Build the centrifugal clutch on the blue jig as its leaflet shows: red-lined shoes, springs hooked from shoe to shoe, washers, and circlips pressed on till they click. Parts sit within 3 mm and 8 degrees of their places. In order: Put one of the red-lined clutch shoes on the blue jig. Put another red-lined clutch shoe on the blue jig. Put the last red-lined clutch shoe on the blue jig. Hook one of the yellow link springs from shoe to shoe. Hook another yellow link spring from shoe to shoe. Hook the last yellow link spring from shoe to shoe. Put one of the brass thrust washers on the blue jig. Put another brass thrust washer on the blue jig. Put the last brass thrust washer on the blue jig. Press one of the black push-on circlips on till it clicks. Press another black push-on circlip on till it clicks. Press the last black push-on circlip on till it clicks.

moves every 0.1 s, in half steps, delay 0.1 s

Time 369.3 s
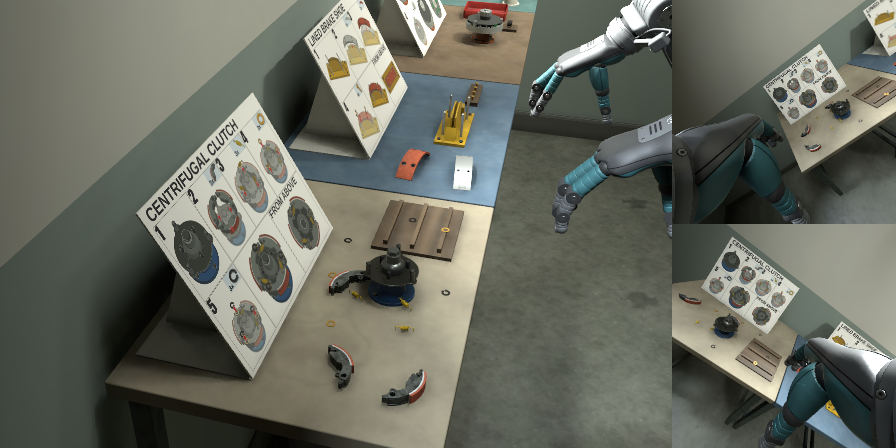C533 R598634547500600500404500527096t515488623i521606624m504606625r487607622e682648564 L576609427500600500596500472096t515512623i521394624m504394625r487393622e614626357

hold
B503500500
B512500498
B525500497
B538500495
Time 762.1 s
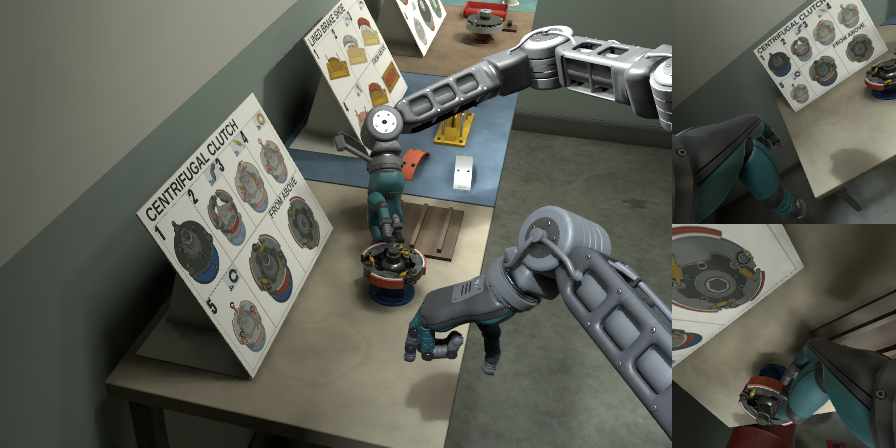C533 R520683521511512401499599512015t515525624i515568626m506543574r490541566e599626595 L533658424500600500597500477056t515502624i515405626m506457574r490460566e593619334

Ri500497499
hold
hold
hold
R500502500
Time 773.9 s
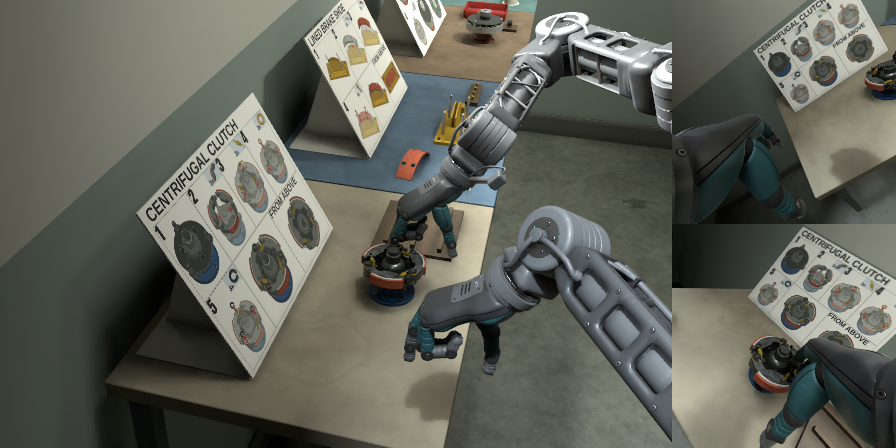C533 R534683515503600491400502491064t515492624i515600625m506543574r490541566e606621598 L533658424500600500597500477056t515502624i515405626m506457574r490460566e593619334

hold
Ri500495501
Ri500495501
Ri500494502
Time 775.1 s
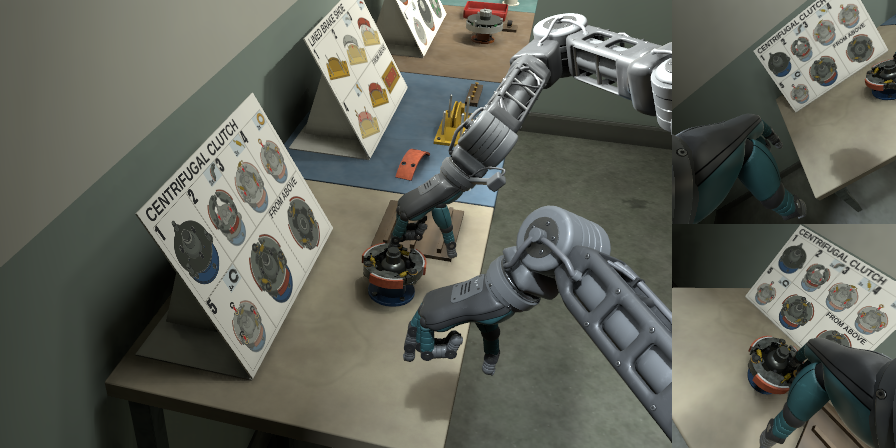C533 R534683515502600492400502495063t515492624i516597626m506543574r490541566e605622598 L533658424500600500597500477056t515502624i515405626m506456574r490460566e593619334

R502504492508526498500i499496501
R502504490508530498500i498495501
R502504490508532498500
R502504490508534498500
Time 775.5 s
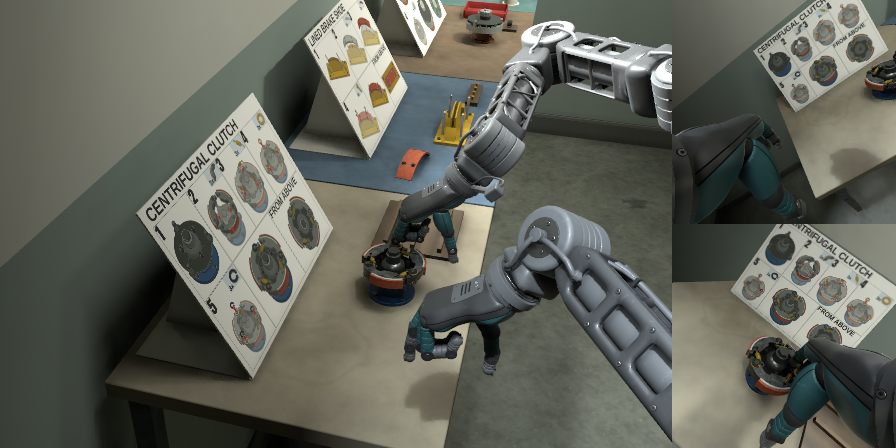C533 R534683513501600496401501512063t515492624i517597626m506543574r490541566e598624595 L533658424500600500597500477056t515502624i515405626m506456574r490460566e593619334

R500506490508536498500
R500506490508532498500e449512465
R500506494508526498500i497496500e459510469
R502506498506518498500
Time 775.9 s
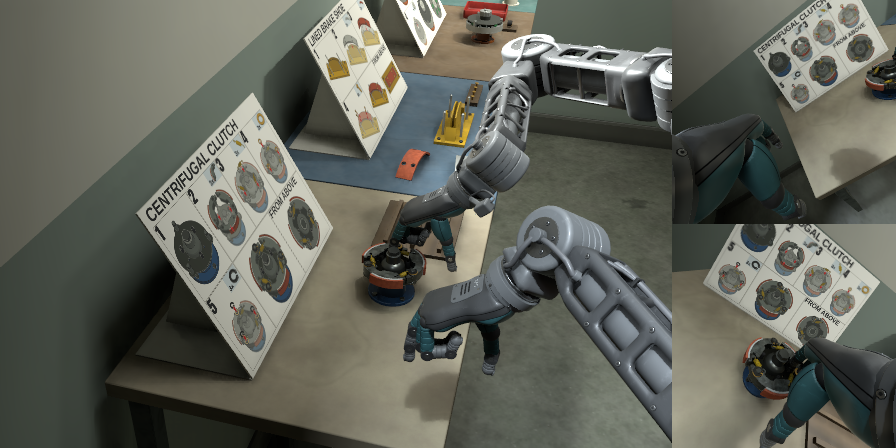C533 R534683510500600501406500534063t515492624i516597626m506543574r490541566e588628588 L533658423500600500597500477056t515502624i515405626m506456574r490460566e593619334

hold
Ri497496501
Ri497495501
hold
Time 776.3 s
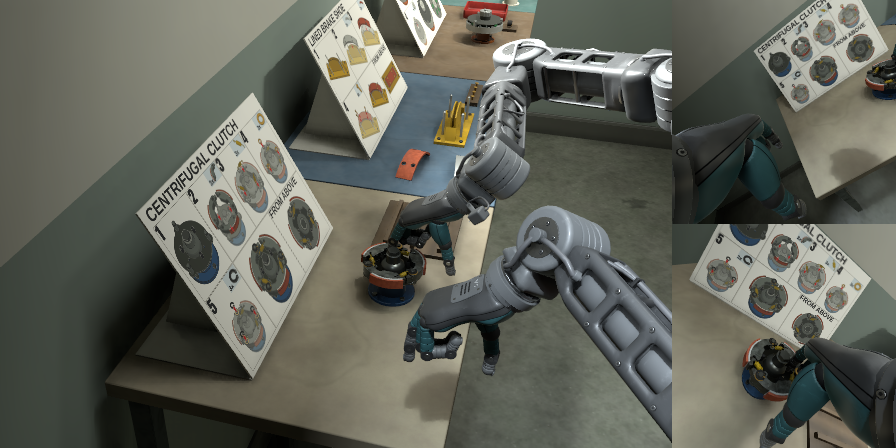C533 R533683509500600503409499540063t515492624i516597626m506543574r490541566e585629585 L533657423500600500597500477056t515502624i515405626m506457574r490460566e593619334

hold
Ri496495500
Ri496496500
hold
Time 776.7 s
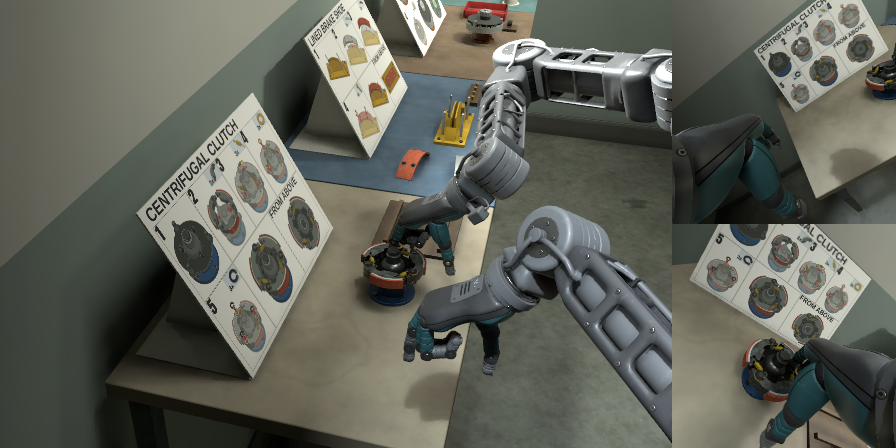C533 R533683509500600503408499540063t515492624i516597626m506543574r490541566e585629585 L533657423500600500597500477056t515502624i515405626m506457574r490460566e593619334

hold
R506506506502502502500
R504508506504502506500i496495501
R504510506506502508500
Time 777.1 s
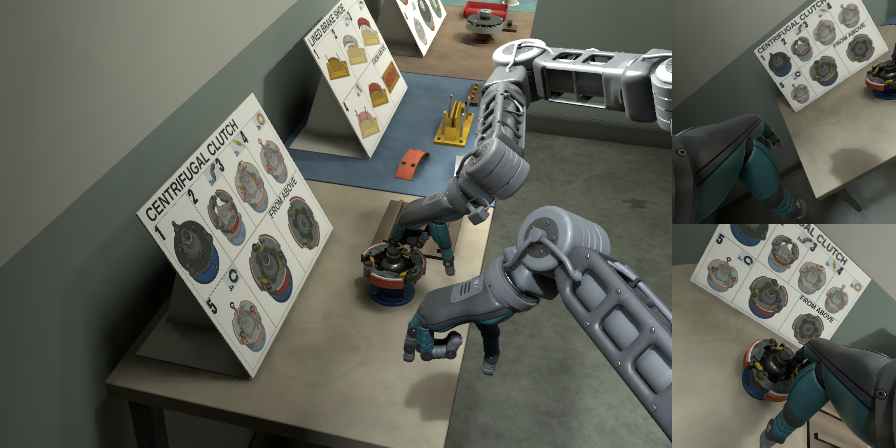C533 R533683509499600503408498540063t515492624i515596626m506543574r490541566e585629585 L533657423500600500597500477056t515502624i515405626m506456574r490460566e593619334

R504510506504502508500
R504508506504504508500i497497500
R504508506504506506500i497499499
Ri497501499
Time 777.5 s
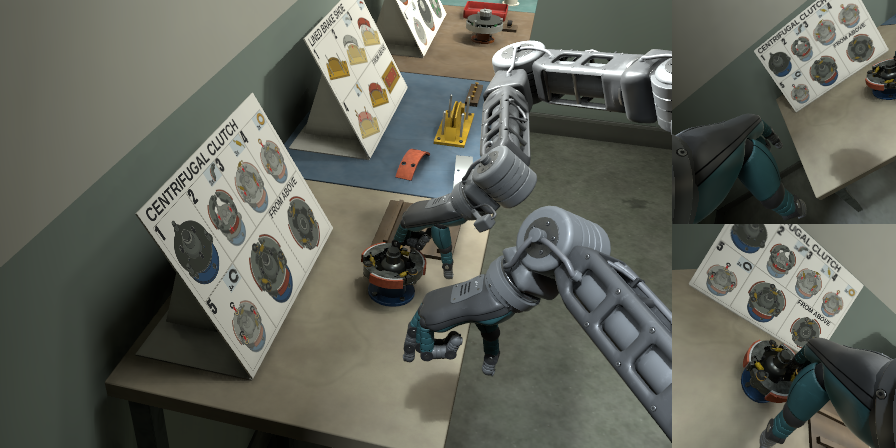C533 R533684509492600506409490540061t515492624i515594627m506543574r490541566e585630585 L533657423500600500597500477056t515502624i515405626m506457574r490460566e593619334

Ri497502499
Ri497502499
hold
R502504508500504500500
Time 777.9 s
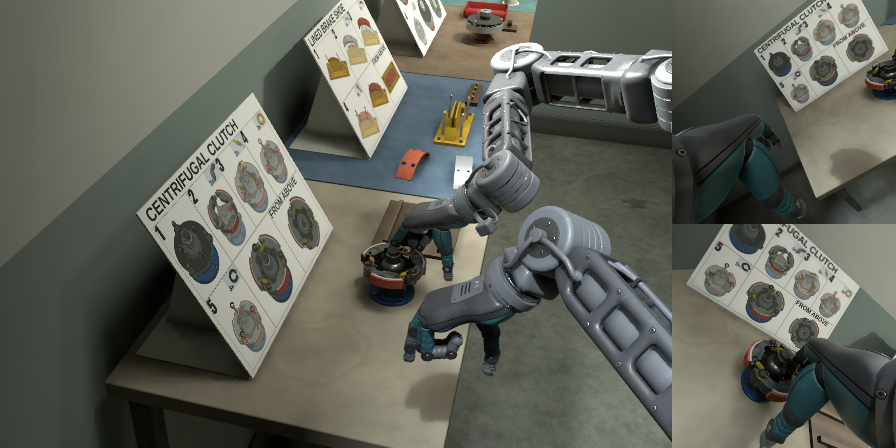C533 R533685509490599507409489541062t515492624i515596626m506543574r490541566e584631584 L533658423500600500597500477056t515502624i515405626m506456574r490460566e593619334

hold
Ri497500500
hold
Ri498500500
R502502504498502500500
R502500502496500500500
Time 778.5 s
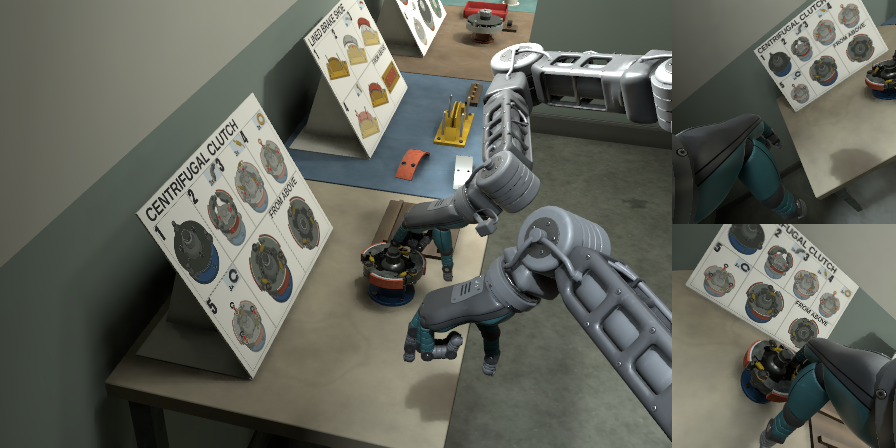C533 R533685509490599507410488541062t515492624i515595626m506543574r490541566e584631584 L533657423500600500597500477056t515502624i515405626m506456574r490460566e593619334

R502498502496498500500
R502494502496496502500
R502490502494496502500i498500500
R502488504494496502500i499500500
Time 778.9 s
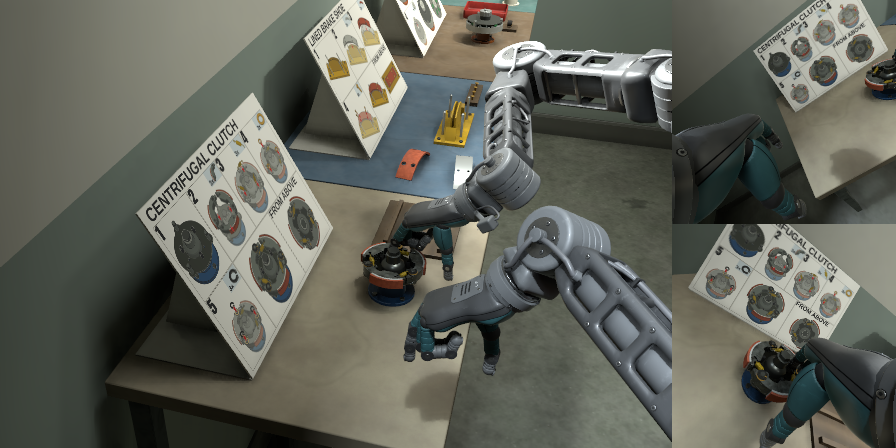C533 R533684509489599504409489539063t515492624i514596626m506543574r490541566e586631586 L533658424500600500597500477056t515502624i515405626m506456574r490460566e593619334

R502484504496496502500
R502478504496496502500i499500499
R502474506496498502500i500501499
R502472510496500502500
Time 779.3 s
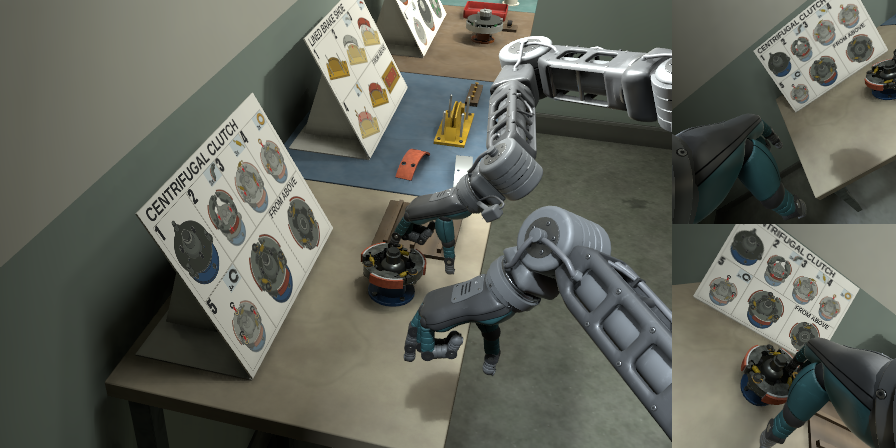C533 R533681509488599500408489537063t515492624i514596626m506543574r490541566e589629588 L533658424500600500597500477056t515502624i515405626m506456574r490460566e593619334

R504472518494504500500i501503500
R507474526492508500500i501504500
R509482536492512502500
R511490538490514504500
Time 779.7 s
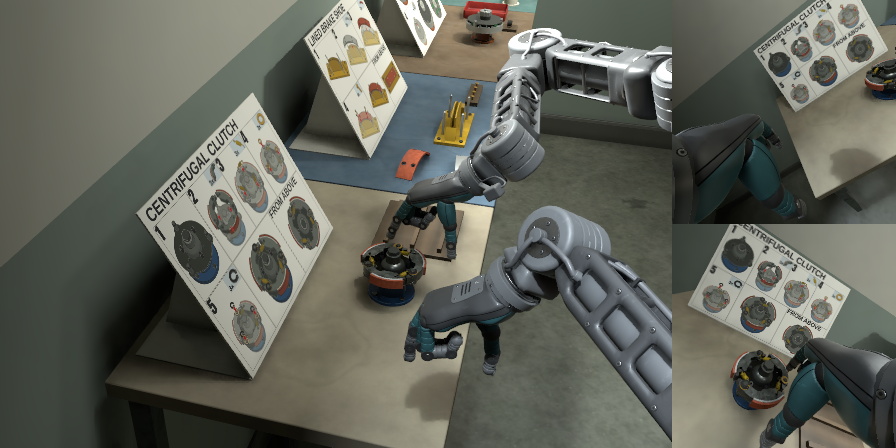C533 R534675513487599496409490539064t515492624i514600625m506543574r490541566e593626592 L533658424500600500597500477056t515502624i515405626m506456574r490460566e593619334

R507496526
hold
hold
hold
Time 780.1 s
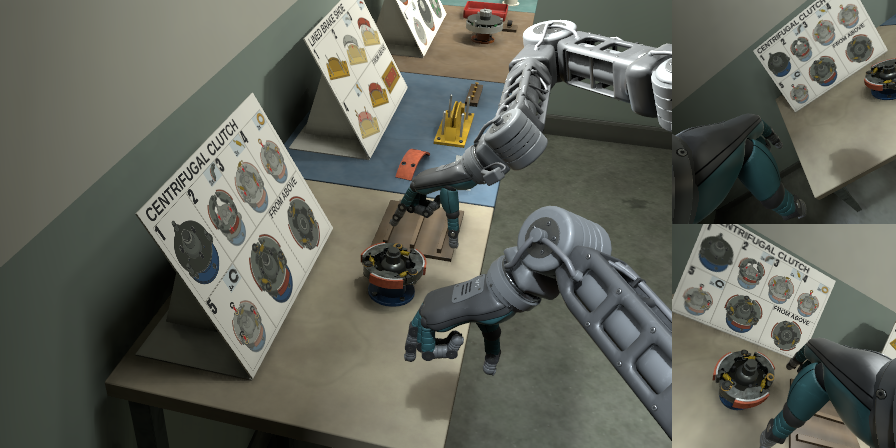C533 R535674518485599492411491545065t515492624i515601625m506543574r490541566e600623595 L533658424500600500597500477056t515502624i515405626m506457574r490460566e593619334

R494498514488508496500t500506500i500495500
R485494530476518491500t500512500i500489500
R481488542468524485500t500512500i500489500
R479488545464526483500t500511500i500489500
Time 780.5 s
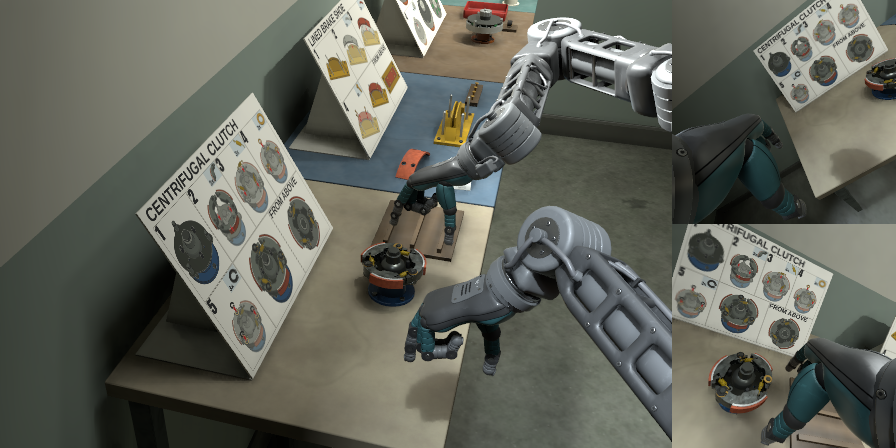C533 R534673520488598485414497551056t515498625i515595626m506543574r490541566e603622597 L533658424500600500597500477056t515502624i515405626m506457574r490460566e593619334

R477488547464528481500t500512500i500488500
R477490545465528479500t500512500i500489500
R477492537465526477500t500511500i500489500
R477498529465526475500t500508500i500495500
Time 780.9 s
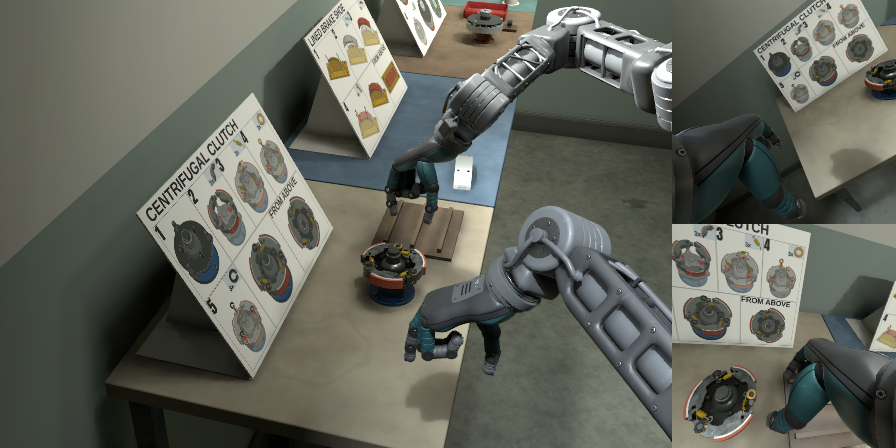C533 R530671529496593463427522564033t515513625i515580626m506543574r490541566e610618600 L533658424500600500597500477056t515502624i515405626m506456574r490460566e593619334

R478502517465526473500t500501500i500495500
R478508509467524471500t500502500
R480512501467522469500t500502499i500494499
R480514497469520467500t500502500i500499500
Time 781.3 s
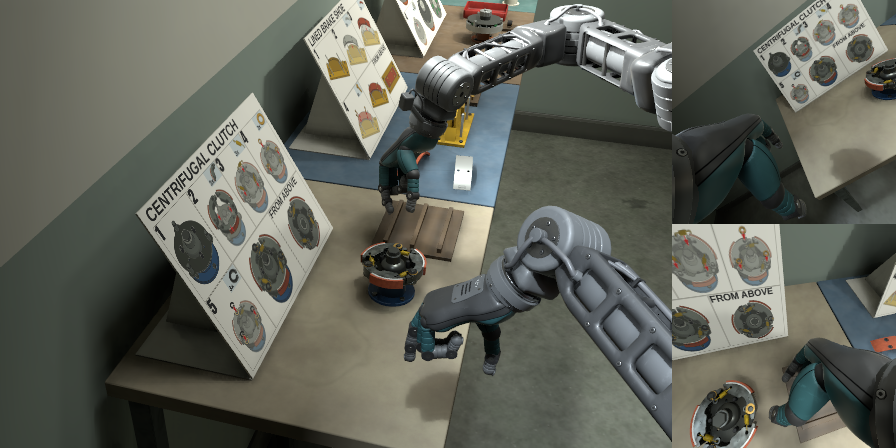C533 R525671532503581441446551567024t515519625i515573626m506543574r490541566e610617600 L533658424500600500597500477056t515502624i515405626m506456574r490460566e593619334

R480516491469520467500
R478518487469518465500e462512485
R480524482471516465500e460512483
R483528478473514467500
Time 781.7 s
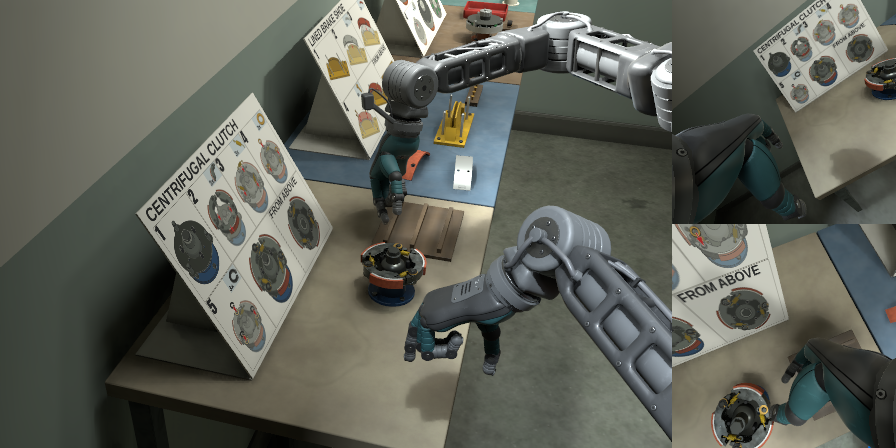C533 R522674530511563423471576558022t515521625i515572626m506543574r490541566e604620598 L533658424500600500597500477056t515502624i515405626m506457574r490460566e593619334

R489532472479510473500
R495528472486506484500
R499518480494504492500
hold
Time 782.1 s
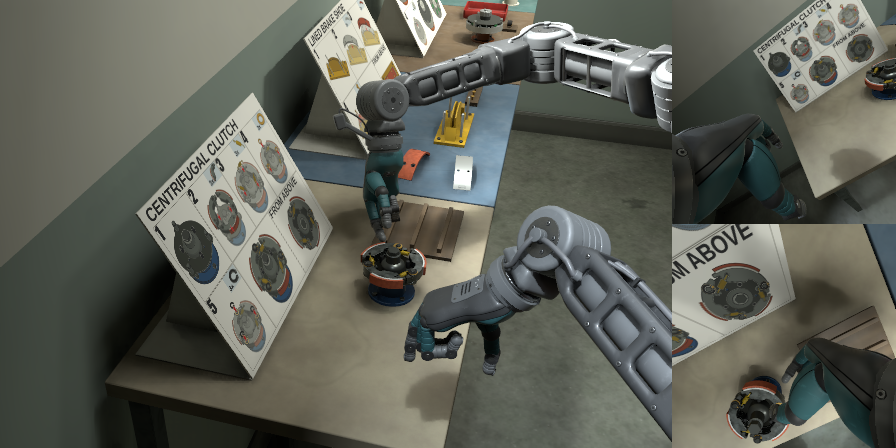C533 R519679524516548413491588547022t515521625i515572626m506543574r490541566e597624594 L533658424500600500597500477056t515502624i515405626m506457574r490460566e593619334

hold
hold
R498508498
R498516494
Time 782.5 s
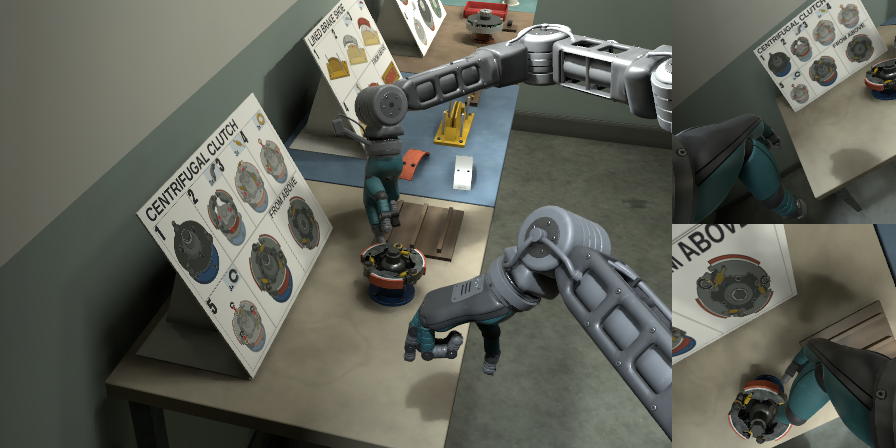C533 R519680524515547413492588546022t515521625i515572626m506543574r490541566e596624594 L533658424500600500597500477056t515502624i515405626m506457574r490460566e593619334

R500518490
R502512486
R504508484
R504504484
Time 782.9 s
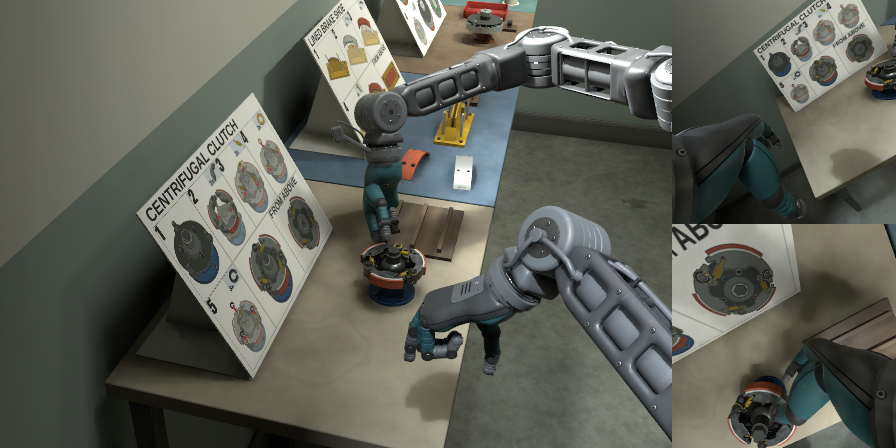C533 R519683522515547413492588546022t515521625i515572626m506543574r490541566e595625593 L533658424500600500597500477056t515502624i515405626m506457574r490460566e593619334

R504502486
R502500488
R502498490
R500496494
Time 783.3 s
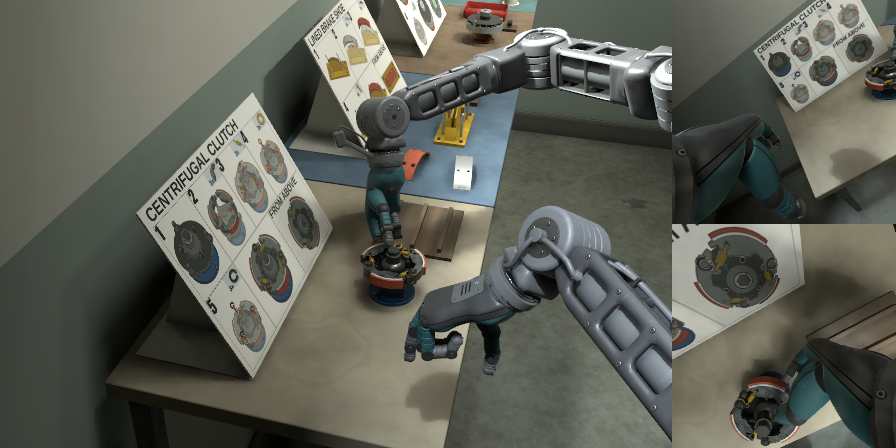C533 R520683519515547413492588546022t515521625i515572626m506543574r490541566e595626592 L533658424500600500597500477056t515502624i515405626m506456574r490460566e593619334

R500496496
R500494498
R500494500
hold
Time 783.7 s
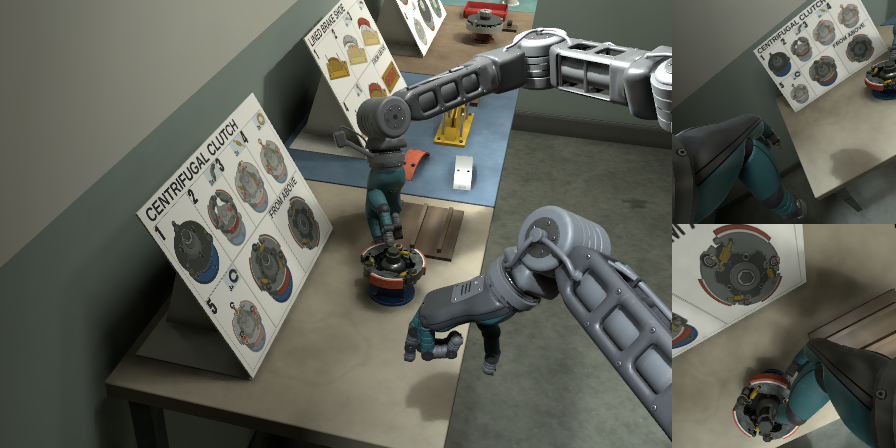C533 R520682518515547413492588546022t515521625i515572626m506543574r490541566e594626592 L533658424500600500597500477056t515502624i515405626m506457574r490460566e593619334

R500496500
R500496500
hold
hold
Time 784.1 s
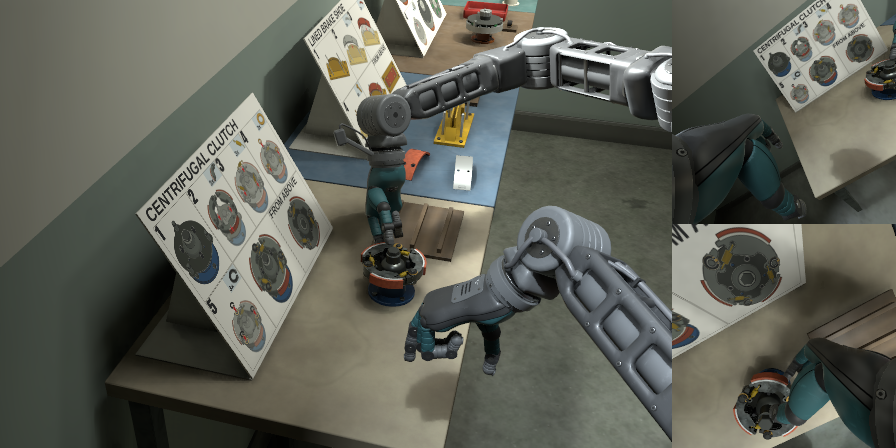C533 R520682518515547413492588546023t515521625i515574626m506543574r490541566e595626592 L533658424500600500597500477056t515502624i515405626m506457574r490460566e593619334

Ri500497499
hold
hold
Ri501496500
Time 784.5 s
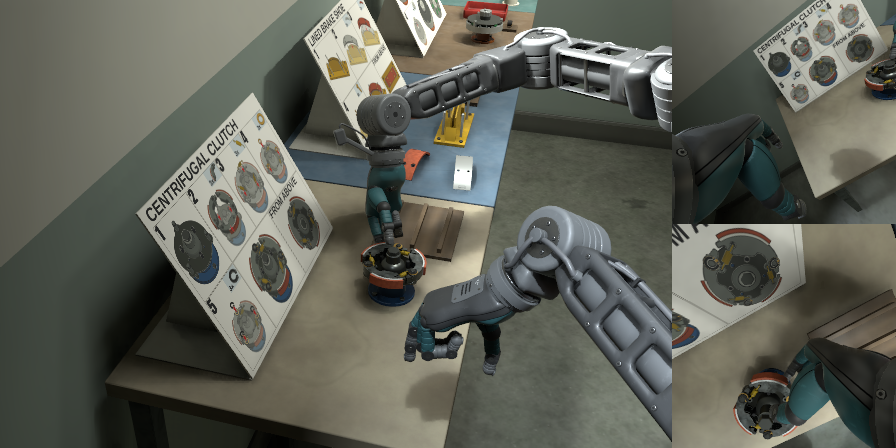C533 R520681518515547413492588546022t515521625i515574625m506543574r490541566e595626592 L533658424500600500597500477056t515502624i515405626m506457574r490460566e593619334

hold
hold
Ri500496499
R500498500
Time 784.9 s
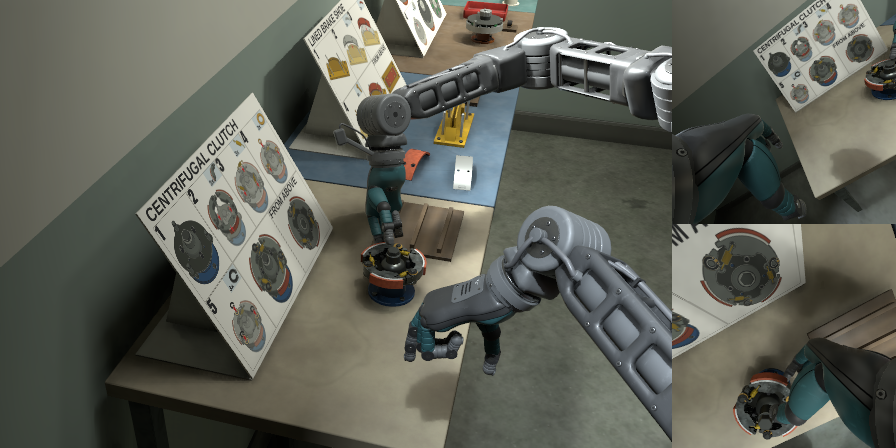C533 R520682518515547413492588546022t515521625i515573626m506543574r490541566e595626592 L533658424500600500597500477056t515502624i515405626m506457574r490460566e593619334

R500496500498500500500i500496499
R498496500496500500500
R498498502490500498500
R498498504486500498500i501494499
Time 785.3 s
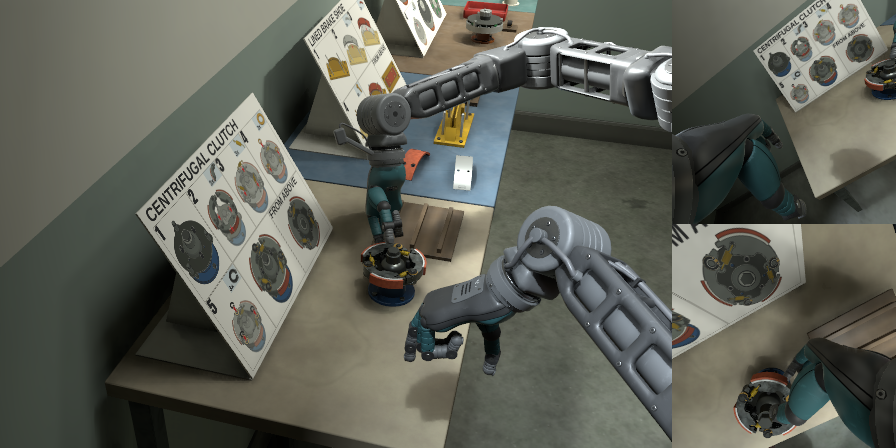C533 R520681518515546412492589545023t515521625i515574625m506543574r490541566e595626593 L533658424500600500597500477056t515502624i515405626m506456574r490460566e593619334

R498500504484500498500
R498500504482500498500
R500502504480500497500i500493499
R498500506480500497500i500493499
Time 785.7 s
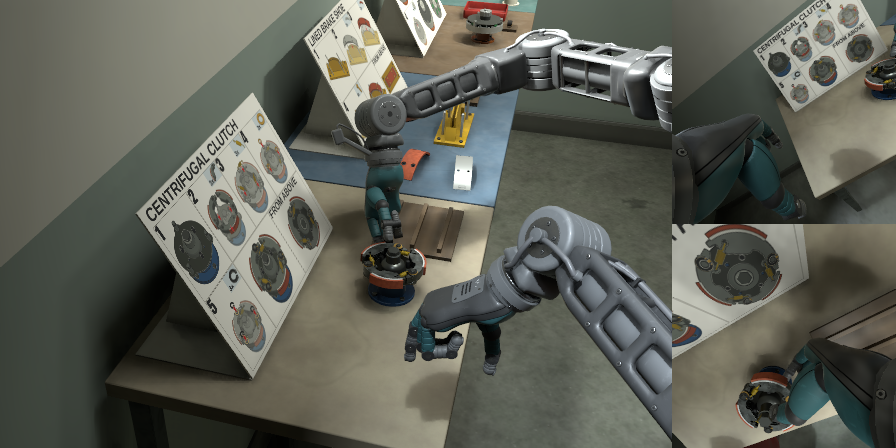C533 R520681519516536408494593535023t515521625i515574625m506543574r490541566e596627593 L533658424500600500597500477056t515502624i515405626m506457574r490460566e593619334

R498500504480500497500i501492499
R498500504482500498500i501492499
R500502504482500498500
R498502504480500497500i501491499
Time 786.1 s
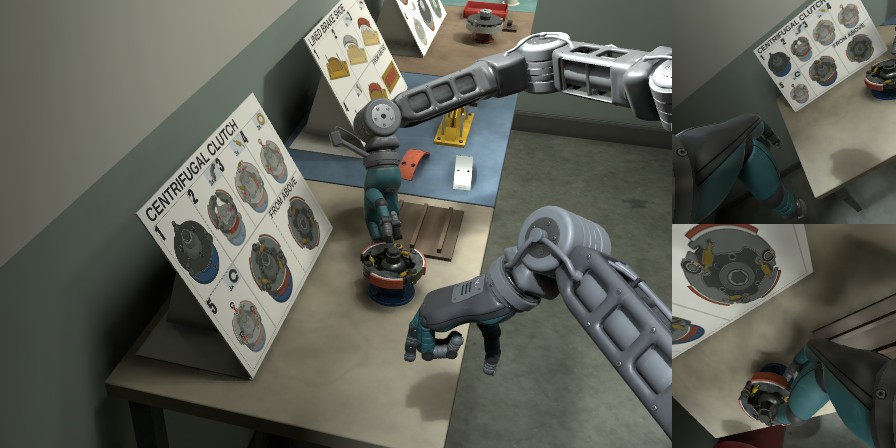C533 R520681520517523404496597522023t515521625i515574625m506543574r490541566e597628593 L533658424500600500597500477056t515502624i515405626m506457574r490460566e593619334

R498500504482500498500
R498500504484500498500
R498500502486500498500i501491499
R498500500490500498500
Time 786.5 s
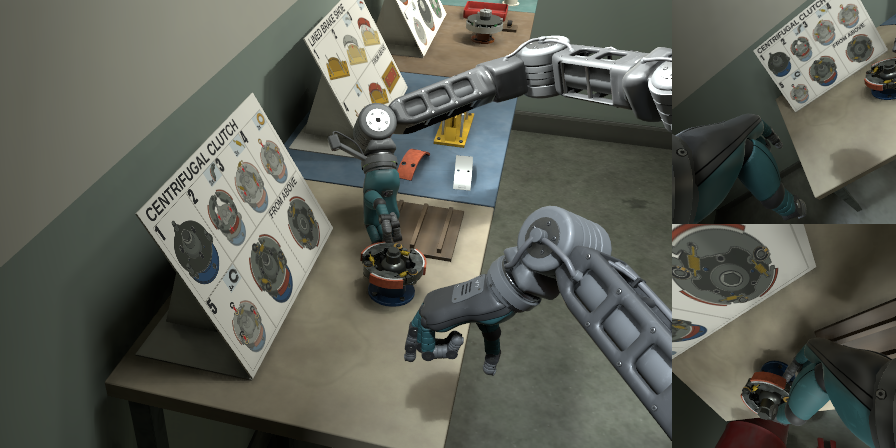C533 R520681520517510402498599510023t515521625i515574626m506543574r490541566e597630593 L533658424500600500597500477056t515502624i515405626m506457574r490460566e593619334

Ri501490499
R498498498498500500500
hold
R500498498
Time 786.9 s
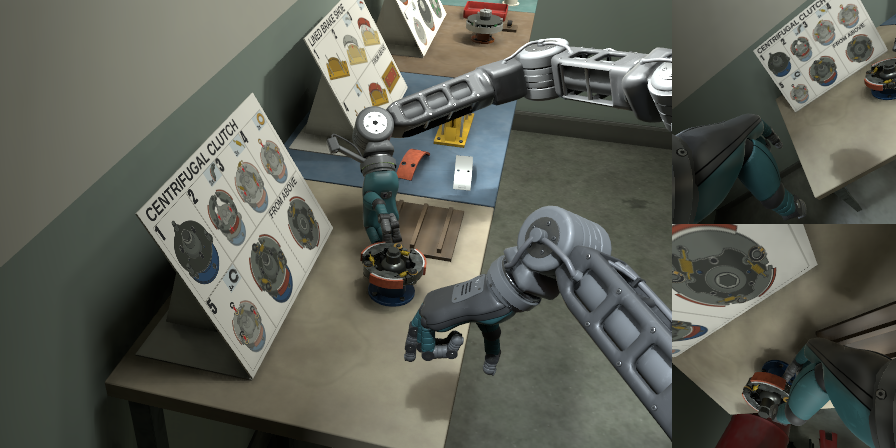C533 R519681521517506402499600506022t515521625i515574626m506543574r490541566e597631593 L533658424500600500597500477056t515502624i515405626m506456574r490460566e593619334

Ri501489498
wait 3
R498498500i502489498
Ri502489497
hold
R498496502i501489497
hold
Ri501489498
R498498502
Ri501488498
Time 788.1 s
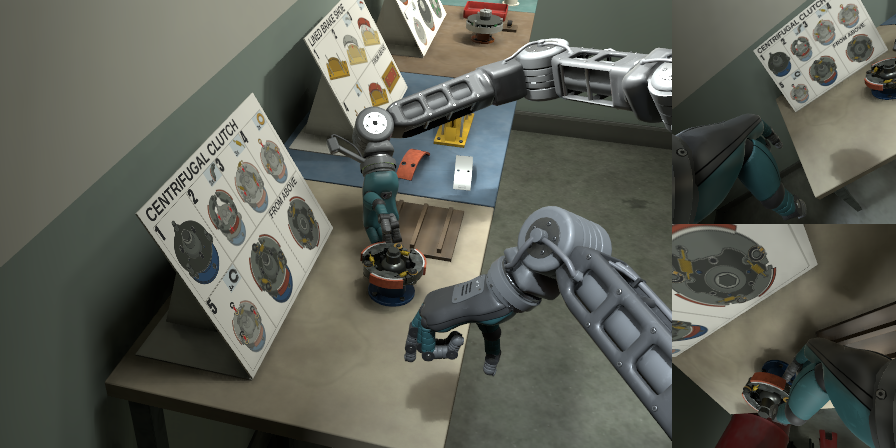C533 R519681521517505402499600505022t515521625i515573625m506543574r490541566e597631593 L533658424500600500597500477056t515502624i515405626m506457574r490460566e593619334

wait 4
R498498504
hold
hold
hold
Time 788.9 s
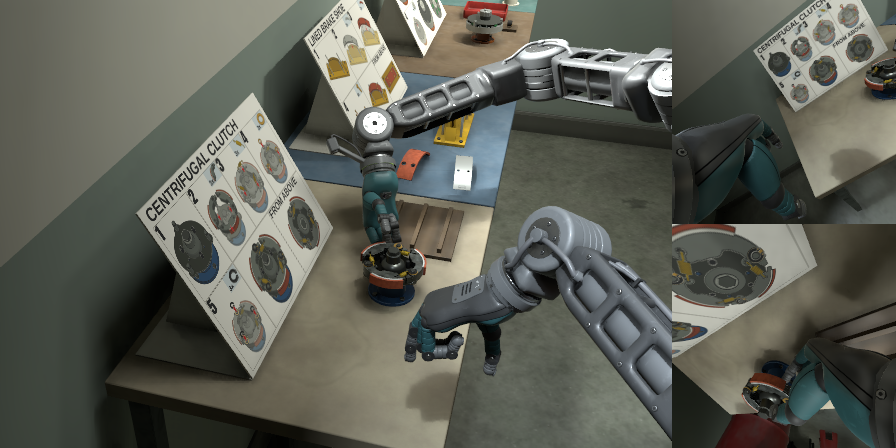C533 R519681521517505402499600505022t515521625i515572625m506543574r490541566e597631593 L533658423500600500597500477056t515502624i515405626m506456574r490460566e593619334

hold
Ri502488499
hold
hold
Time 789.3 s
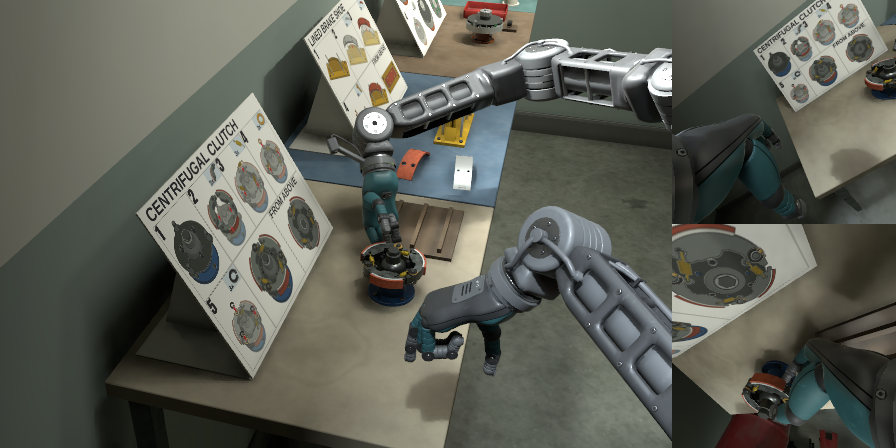C533 R519682521517505402499600505022t515521625i515572625m506543574r490541566e597631593 L533658423500600500597500477056t515502624i515405626m506457574r490460566e593619334

hold
R498496502
Ri501489497
hold
